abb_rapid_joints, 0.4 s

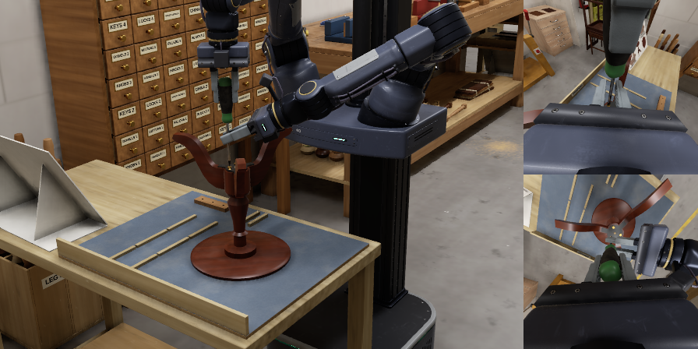R joints -47 59 -51 53 22 87 157, 564 -2 423, -1 -1 -100, -55 83 0, 31. L joints 29 54 45 102 41 10 -114, 565 -2 327, 42 -81 -42, -89 -46 0, 16. Torso joints 578. Base. Camera 1725 1027 848, -72 -58 -37, -62 79 -3
T_ROB_R: MoveAbsJ [-47.4,59.2,-51.0,52.5,22.1,87.1,157.3], vmax, fine, tool0;
T_ROB_R: g_MoveTo 30.8;
T_ROB_L: MoveAbsJ [29.1,54.3,45.2,102.1,40.9,9.6,-114.4], vmax, fine, tool0;
T_ROB_L: g_MoveTo 15.9;
Set_torso [578.3];
Set_base [0.0,0.0,0.0];

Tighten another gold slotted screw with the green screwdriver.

T_ROB_R: MoveAbsJ [-48.1,59.2,-51.8,53.4,22.6,86.1,160.5], vmax, fine, tool0;
T_ROB_R: g_MoveTo 45.8;
T_ROB_L: MoveAbsJ [29.1,54.4,45.3,102.2,40.9,9.5,-114.5], vmax, fine, tool0;
T_ROB_L: g_MoveTo 0.0;
Set_base [0.2,0.1,0.0];
